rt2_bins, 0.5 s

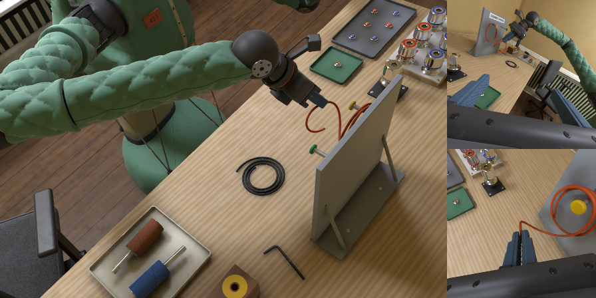R 808 -227 176, 44 42 -79, 84 -51 19, 4. L 622 184 198, 14 -98 -12, -97 -16 20, 110. Camera 1057 -813 878, -41 44 -80, 83 54 -13

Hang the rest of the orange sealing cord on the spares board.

0 131 118 173 114 123 195 241 128 128 128 128 128 128 0
